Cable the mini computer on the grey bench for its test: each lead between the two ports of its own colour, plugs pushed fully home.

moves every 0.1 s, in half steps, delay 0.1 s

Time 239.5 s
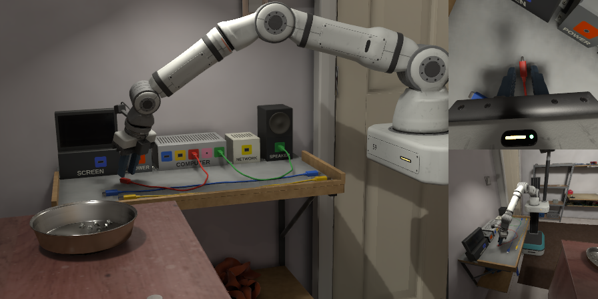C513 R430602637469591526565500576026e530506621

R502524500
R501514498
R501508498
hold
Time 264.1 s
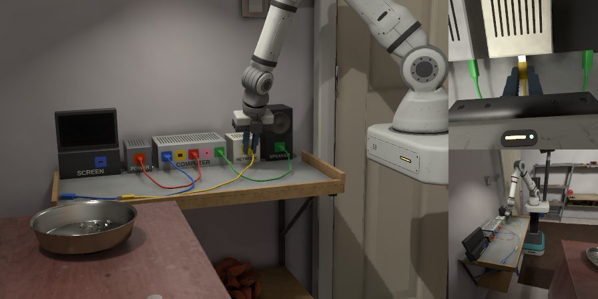C513 R515598678490594531597502526014e562460644

R496504524504500501500
R495504530
R495504530
R495504522
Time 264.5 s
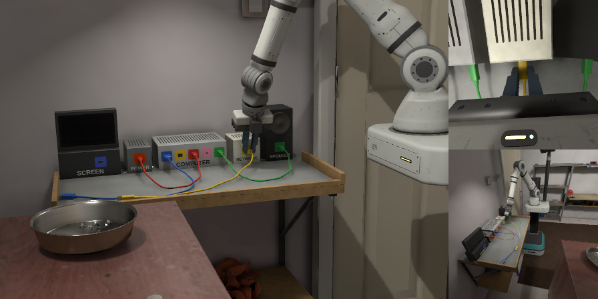C513 R515598680489595530596502526014e563460646

R499504511504502501500
R502504500
R503504497502500500500
hold
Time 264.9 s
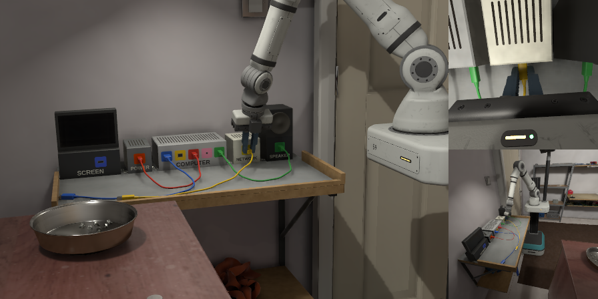C513 R515598680489594531597503526014e563460645

hold
hold
R503504497500502500519
hold
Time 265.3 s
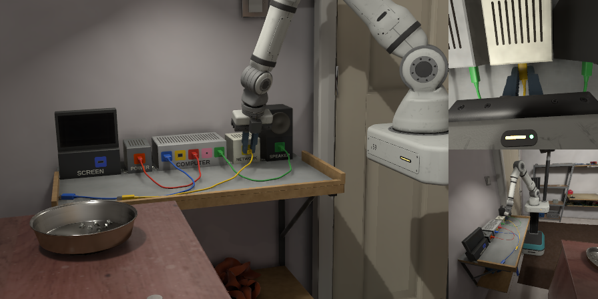C513 R515598680489594531597502526014e562460645

hold
hold
hold
hold
R503498495
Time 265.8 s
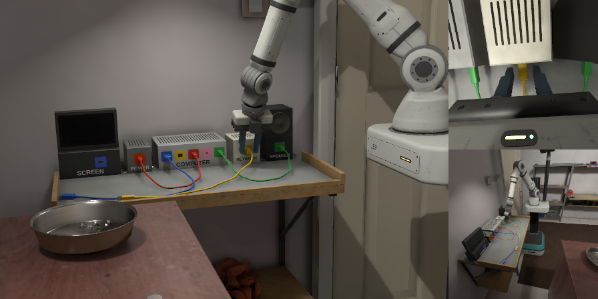C513 R515598680490594531597502525033e562460645

R502492493
R503478489
R502462483500498500500
R494460475502494500500
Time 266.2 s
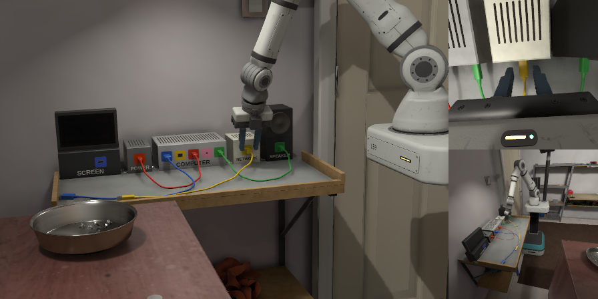C513 R515593679489594531597502526033e566457643

R477472465502488500500
R451488453502480500500
R425498441502472501500
R406504429502464501500
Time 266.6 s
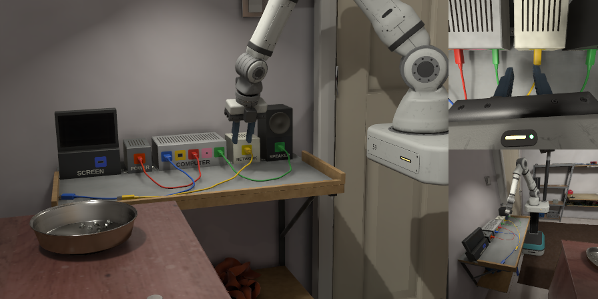C513 R505588670485594531592502539033e565456637

R395508420502460501500
R390508417502458501500
R390506417502458501500
R390506417502458501500
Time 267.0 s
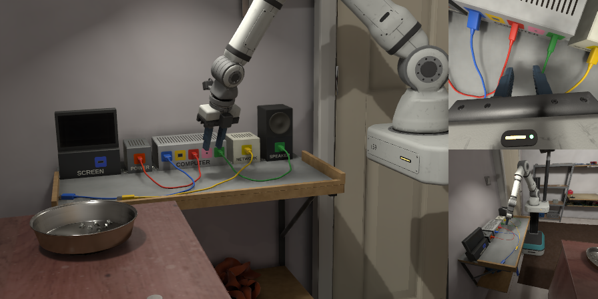C513 R482589653476593527577501564033e556463629

R392506416502458501500
R390508417500458502500
R390506417501458504500
R390506417501456504500
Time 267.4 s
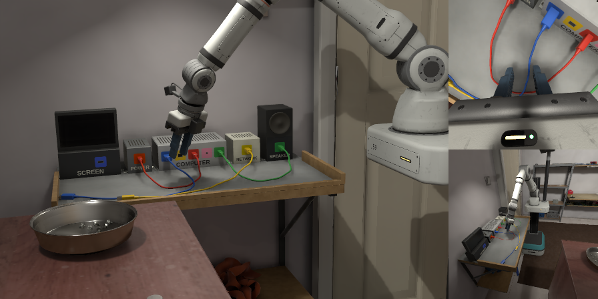C513 R459590636468593520555501584033e547473622

R390506417501456504500
R390506419501458504500
R393506420501460504500
R406506429501464504500
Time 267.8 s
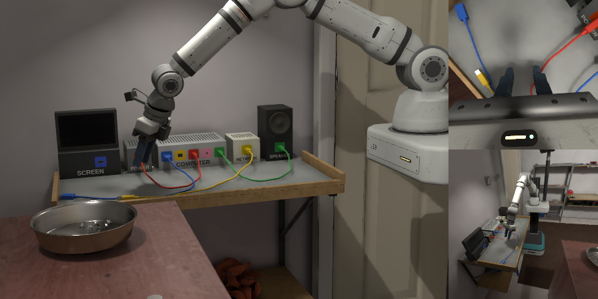C513 R436591619462592510527500596033e538488616

R424504443501470504500
R449502461500478502500
R472502478500488502500
R489502488
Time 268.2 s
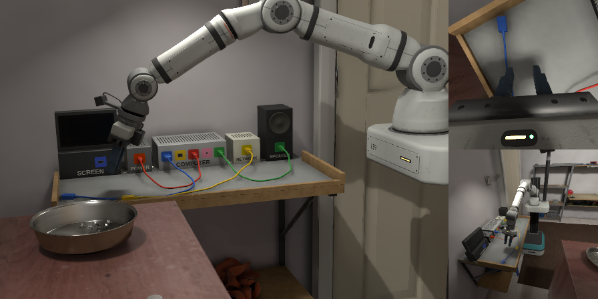C513 R424591611460592505511500599033e533500614

hold
hold
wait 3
R500500500
hold
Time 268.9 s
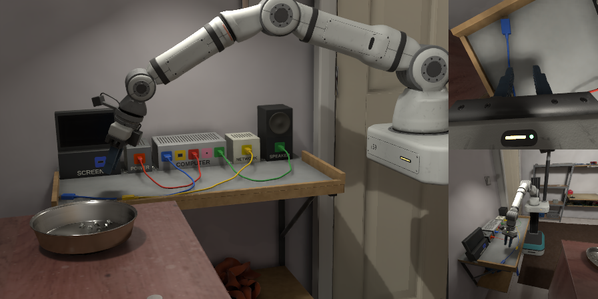C513 R424591610460591504511500599033e533500614

hold
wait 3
B502500500
B504500500
B505500500
